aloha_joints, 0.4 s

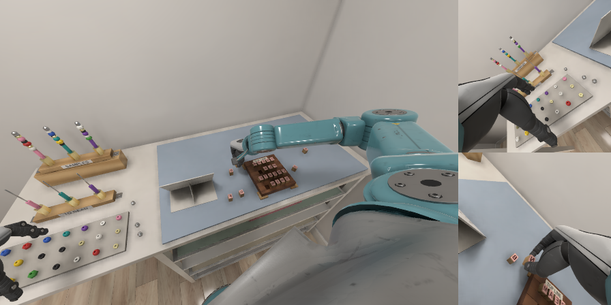R joints 60 71 -74 126 33 -68 75, 449 -313 81, 1 0 -100, 98 -18 1, 5, tips 15 33 124, 16 60 125, 7 45 63. L joints -37 122 25 135 48 -42 80, 428 256 160, 0 0 -100, -98 20 0, 96, tips 15 12 123, 21 -106 124, 4 -106 125. Torso joints 333. Base. Head -35 45. Camera 126 -47 551, 58 -41 -71, -57 -82 0
[-0.637, 2.136, 0.439, 2.349, 0.846, -0.736, 1.397, 1.00, 0.015, 0.012, 0.123, 0.021, -0.106, 0.124, 0.004, -0.106, 0.125, 1.046, 1.246, -1.299, 2.200, 0.582, -1.183, 1.310, 0.05, 0.015, 0.033, 0.124, 0.016, 0.060, 0.125, 0.007, 0.045, 0.063, 0.333, 0.000, 0.000, 0.000, -0.611, 0.785]

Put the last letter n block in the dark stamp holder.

[-0.637, 2.137, 0.439, 2.349, 0.846, -0.738, 1.398, 1.00, 0.015, 0.012, 0.123, 0.021, -0.106, 0.124, 0.004, -0.106, 0.125, 0.955, 1.519, -1.307, 2.312, 0.556, -1.033, 1.369, 0.00, 0.017, 0.049, 0.119, 0.019, 0.045, 0.120, 0.007, 0.045, 0.063, 0.333, 0.000, 0.000, 0.000, -0.609, 0.785]
